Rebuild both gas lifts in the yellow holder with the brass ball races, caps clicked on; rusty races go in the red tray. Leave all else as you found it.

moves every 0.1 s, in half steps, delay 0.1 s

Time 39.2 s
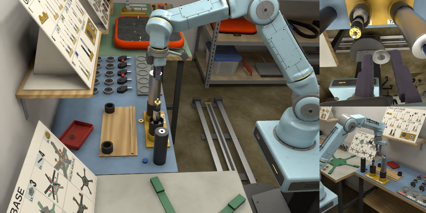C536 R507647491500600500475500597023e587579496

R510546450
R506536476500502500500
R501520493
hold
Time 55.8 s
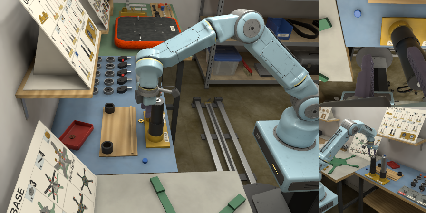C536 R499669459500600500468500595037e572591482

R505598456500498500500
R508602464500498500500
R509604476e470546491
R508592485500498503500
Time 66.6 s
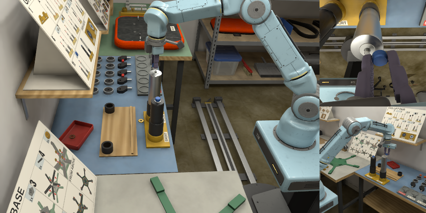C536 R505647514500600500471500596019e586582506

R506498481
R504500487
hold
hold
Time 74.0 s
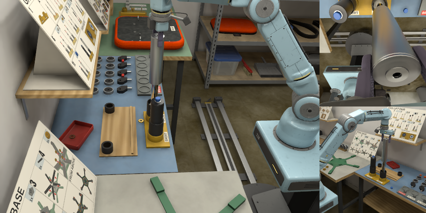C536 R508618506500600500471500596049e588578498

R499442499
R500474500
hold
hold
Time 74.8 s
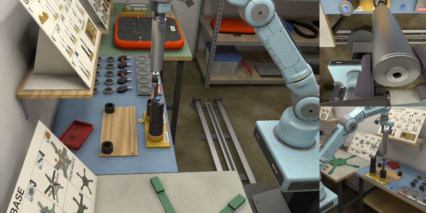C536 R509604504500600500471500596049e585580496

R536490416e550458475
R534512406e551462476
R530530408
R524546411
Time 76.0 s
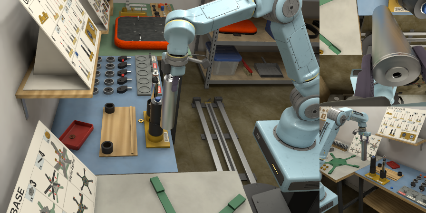C536 R519636453499600500471500596049e596571481

R483594468
R483596480
R485592489
R491576498
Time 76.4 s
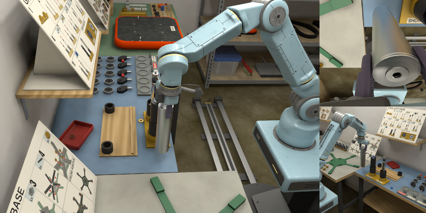C536 R516658446500600499471500596049e587577477

R496556502
R499538501e480518504
R499526501
hold
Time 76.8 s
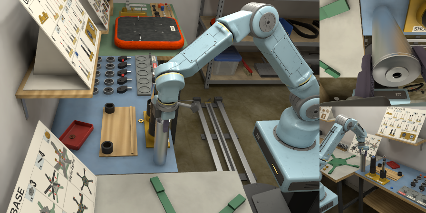C536 R515670446500600500471500596049e581582477

R501500501
hold
hold
R499502501500500500513
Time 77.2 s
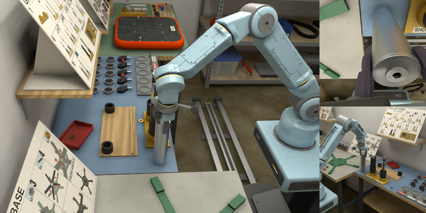C536 R515671446500600500471500596049e580583477

hold
hold
R501502501
hold
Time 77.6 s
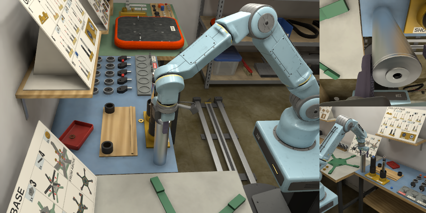C536 R514671446500600500471500596062e580583478

R500500497
R500494494
R503472494
R501448499
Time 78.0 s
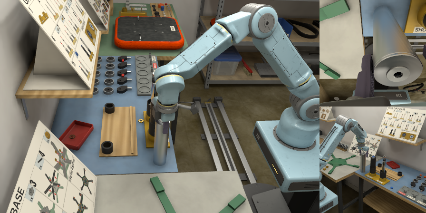C536 R515670445500600500471500596062e580583477

R499434507
R497434521
R494444551
R488456581500500500471
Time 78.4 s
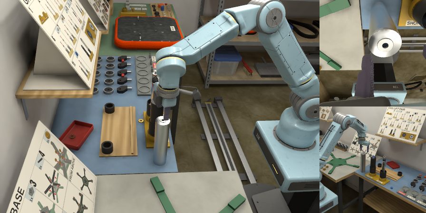C536 R514656448499600500471500596062e585579478

R487466597
R489472598
R488476600
R488480602
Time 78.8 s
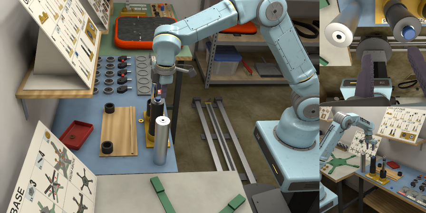C536 R512649469499600500471500596037e588576486

R489482604
R491484602
R488488602
R486498598
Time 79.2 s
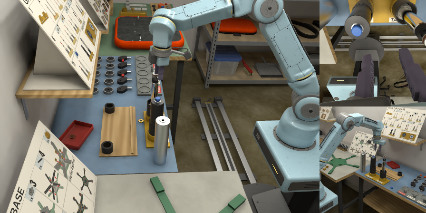C536 R509645492499600500471500596033e589577495

R488516581
R491530557e487518535
R494538530
R498542514
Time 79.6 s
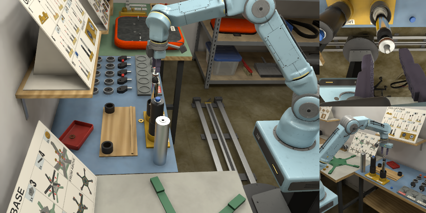C536 R507649508500600500471500596033e587580503

R500526503
R500508500
hold
hold
hold
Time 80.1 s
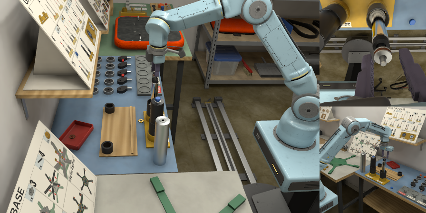C536 R507654509499600500471500596033e586582504

R500500500500500500488
hold
hold
hold
R500500500500500500496
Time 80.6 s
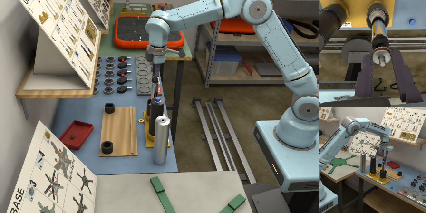C536 R507654509499600500471500596023e586582504

hold
R500496500
R500486500
R500474500
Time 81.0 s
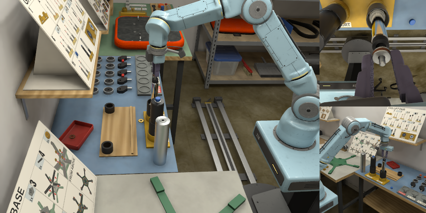C536 R507654509500600500471500596023e586582504

R500472500
R500476500
R500484500
hold
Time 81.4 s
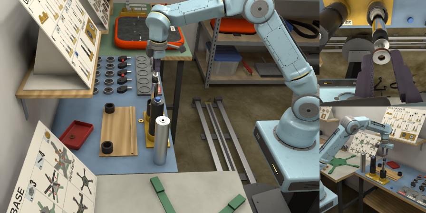C536 R507648509499600500471500596023e587581504

hold
hold
hold
R500514500
R499526501
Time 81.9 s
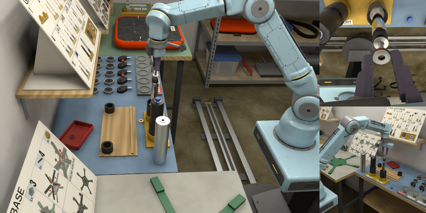C536 R507647509499600500471500596023e587580504

R500528503
R500526503
R500516500
hold
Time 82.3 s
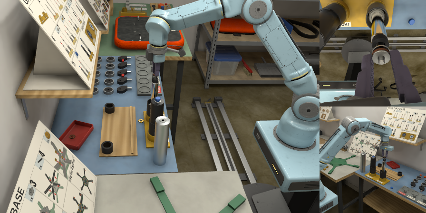C536 R507654509500600500471500596022e586582504

hold
hold
hold
R500500500500500500511
hold
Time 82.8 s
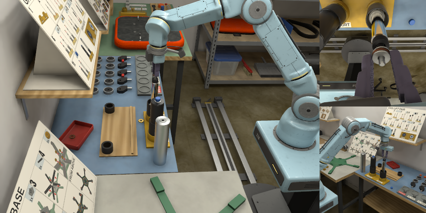C536 R507654509499600500471500596022e586582504

hold
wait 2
R501500499
R501500499500500497500
hold
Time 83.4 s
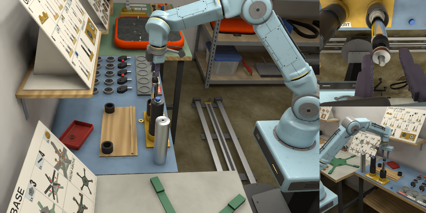C536 R507654509499600500471500596033e586582504

R500500500
hold
hold
hold
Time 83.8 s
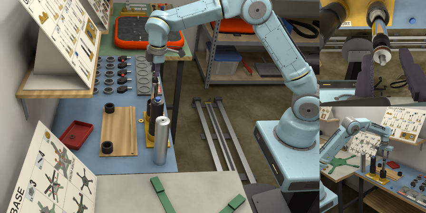C536 R507654509501600500471500596033e585582504

R500500500500500500488
hold
hold
hold
R500492500500500500497
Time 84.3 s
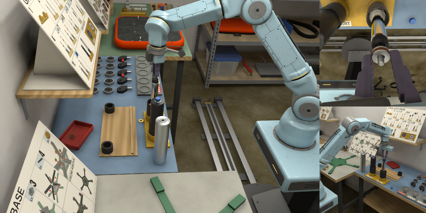C536 R507654509501600500471500596022e585582504

R500480500
R500472500
R500474500
R500480500
